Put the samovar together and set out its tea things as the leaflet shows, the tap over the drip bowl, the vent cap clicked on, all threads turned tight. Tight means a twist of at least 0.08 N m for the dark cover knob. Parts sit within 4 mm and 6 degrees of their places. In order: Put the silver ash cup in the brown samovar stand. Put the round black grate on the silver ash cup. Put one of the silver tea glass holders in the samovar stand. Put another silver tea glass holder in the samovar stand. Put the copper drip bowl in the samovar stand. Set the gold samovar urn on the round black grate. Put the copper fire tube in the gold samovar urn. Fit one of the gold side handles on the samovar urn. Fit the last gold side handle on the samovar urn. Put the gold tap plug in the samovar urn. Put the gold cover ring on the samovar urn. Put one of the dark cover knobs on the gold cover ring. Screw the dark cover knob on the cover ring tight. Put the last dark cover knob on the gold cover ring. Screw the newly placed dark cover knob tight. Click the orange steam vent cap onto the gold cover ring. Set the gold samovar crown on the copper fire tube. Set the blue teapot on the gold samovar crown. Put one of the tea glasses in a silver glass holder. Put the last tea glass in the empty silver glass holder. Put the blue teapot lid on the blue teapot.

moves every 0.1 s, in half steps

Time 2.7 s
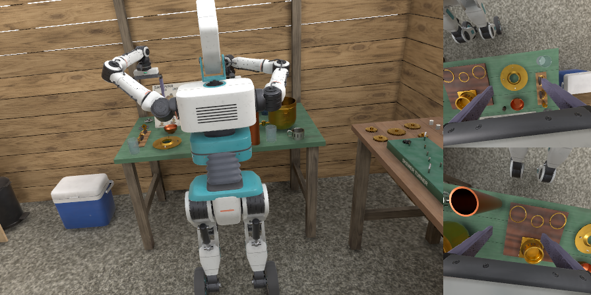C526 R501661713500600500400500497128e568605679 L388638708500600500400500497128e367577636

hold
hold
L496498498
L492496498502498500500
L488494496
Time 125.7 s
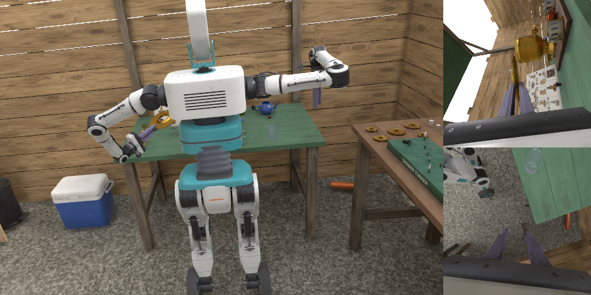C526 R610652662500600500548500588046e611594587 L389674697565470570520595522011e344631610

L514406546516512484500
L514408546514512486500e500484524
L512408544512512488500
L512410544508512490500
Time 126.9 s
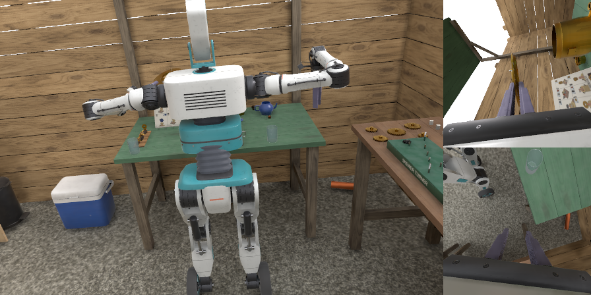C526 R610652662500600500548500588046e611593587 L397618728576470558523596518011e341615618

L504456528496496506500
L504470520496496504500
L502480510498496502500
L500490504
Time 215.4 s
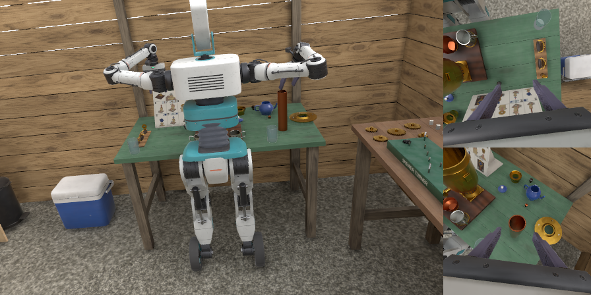C526 R583644730475587543586500551084e600593626 L388642758500600500400500500084e344595701

hold
hold
R500500498
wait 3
R498506504
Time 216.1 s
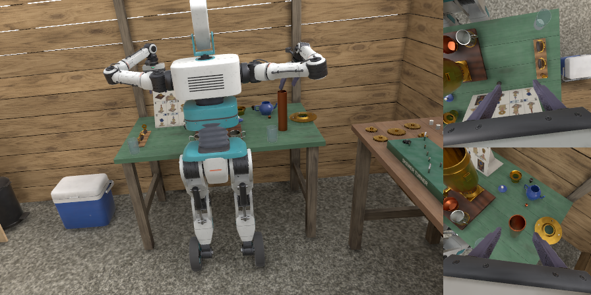C526 R583644730475587543586500551084e600593626 L388642758500600500400500499084e344595701

R494514510500502502500
R488526514
R486536518
R486542522
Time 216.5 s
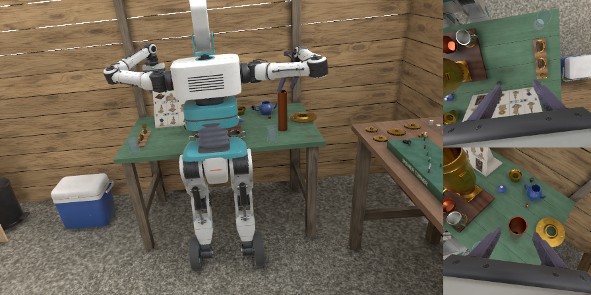C526 R581649732474587543587501550084e601593628 L388642758500600500400500499084e344595701

R486542524
R486544522
R488544520
R488542520
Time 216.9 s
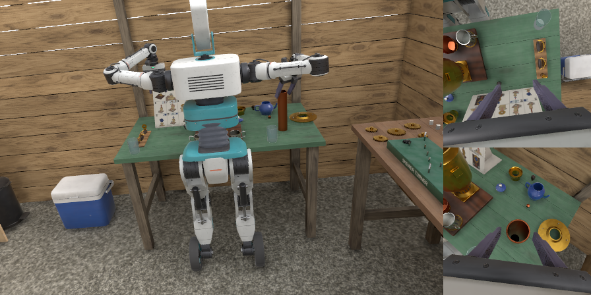C526 R577660738474587543587501550084e604593634 L388642758500600500400500499084e344595701

R490540522e512506528
R492530516e510510518
R494518510
R498508504
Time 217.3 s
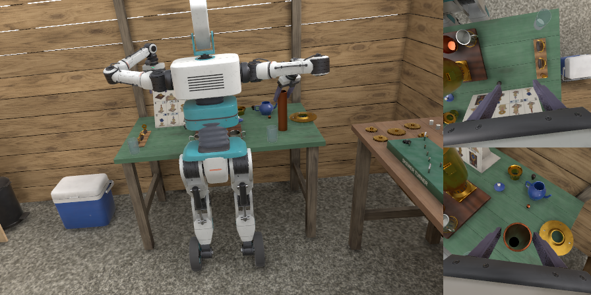C526 R576666741474587543587501550084e606594639 L388642758500600500400500499084e344595701

hold
hold
R500498500502500500462
hold
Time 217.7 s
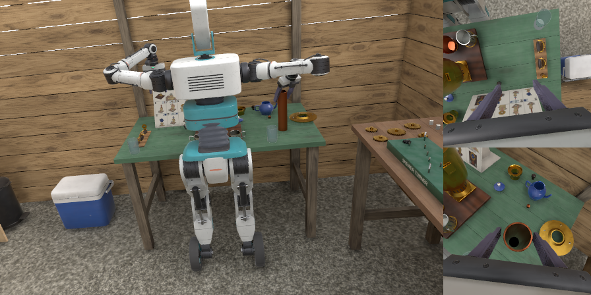C526 R576666741475586543587500550084e606594639 L388642758500600500400500499084e344595701

hold
hold
hold
hold
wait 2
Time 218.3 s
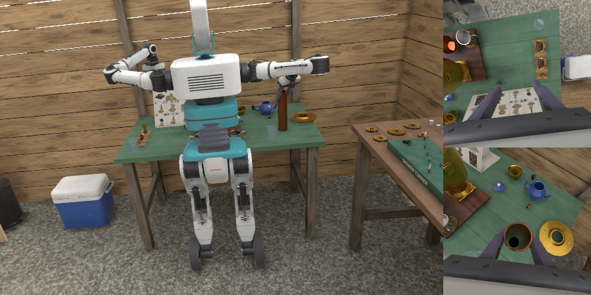C526 R576666741475586544587500550057e606594639 L388642758500600500400500499084e344595701

R500488500
R500472500
R500448502
R498430500
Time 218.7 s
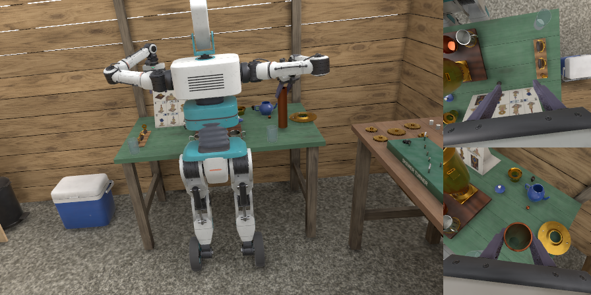C526 R576658741475587543587501550057e606594638 L388642758500600499400500499084e344595701

R490432502
R478442506
R456440512
R438432517
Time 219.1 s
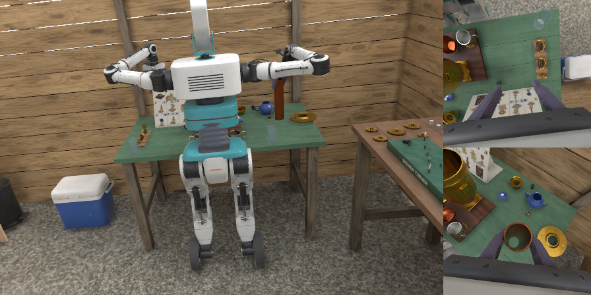C526 R571647742475587543587500550057e607594640 L388642758500600500400500499084e344595701

R424426517500498500500e521516564
R416422517502494500500
R414420519502488500500
R412422517502482502500
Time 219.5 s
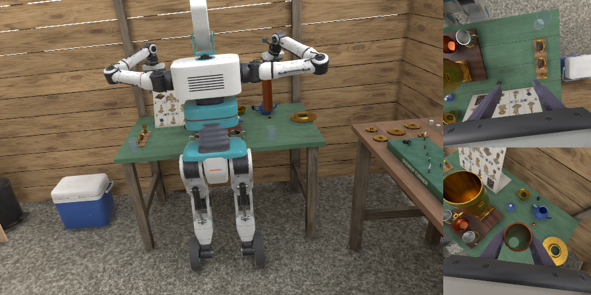C526 R551628746473587541583500555057e611597659 L388642758500600500400500499084e344595701

R410424517502478502500
R410426515502476502500
R408428513502474502500
R406430511502472502500e461480624
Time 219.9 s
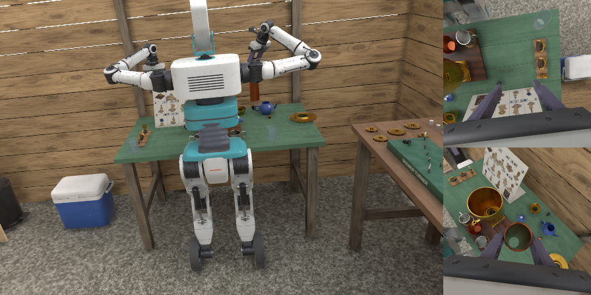C526 R531613749465587535572500570057e608598688 L388642758500600500400500499084e344595701

R402432511502470502500e453472615
R402434509502468502500e443464605
R400438507502468502500e433460597
R396444507502466502500e429462587
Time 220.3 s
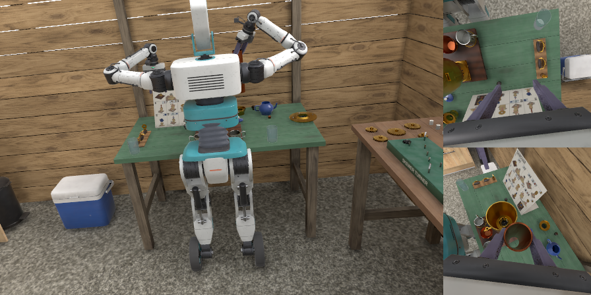C526 R510599750458587526553500585057e595590712 L388642758500600500400500499084e344595701

R392456505502466500500
R390470503502468500500
R392496501502468502500
R398526499500470502500
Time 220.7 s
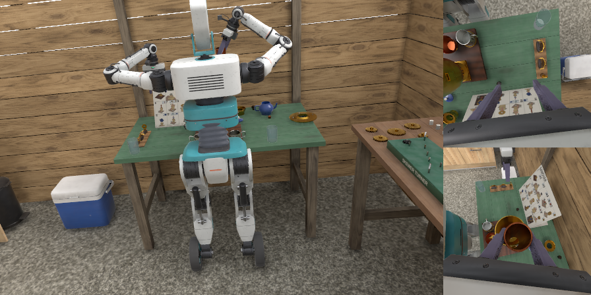C526 R486596751453587515530500595057e578584728 L388642758500600500400500499084e344595701

R416560495498470502500
R436584495500472500500
R458602494500474500500
R474608492500476500500
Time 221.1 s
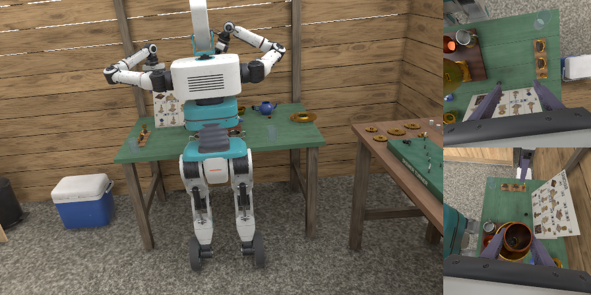C526 R473616750450587505510500600057e570594734 L388642758500600500400500500084e344595701

R488600494498482500500
R496584496498486500500
R500558496500490500500
R502534498500494498500
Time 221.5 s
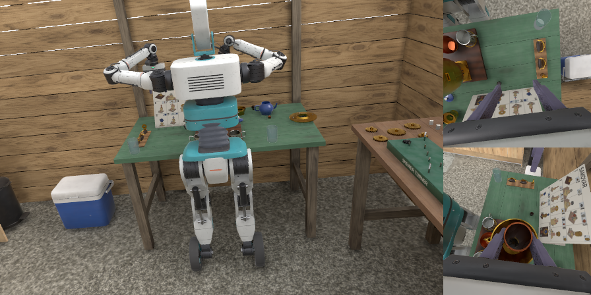C526 R471632749450586500500500600057e571606734 L388642758500600500400500500084e344595701

R502514498
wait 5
R500496500
hold
hold
R500496500500500502500
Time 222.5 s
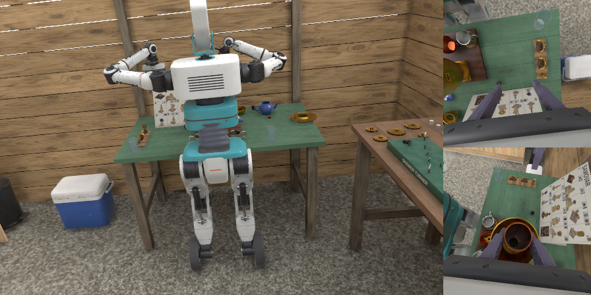C526 R471633749450587500500500600057e571606734 L388642758500600500400500499084e344595701

R502500500
R504506498500500502500
R502508498500500502500
R500508500
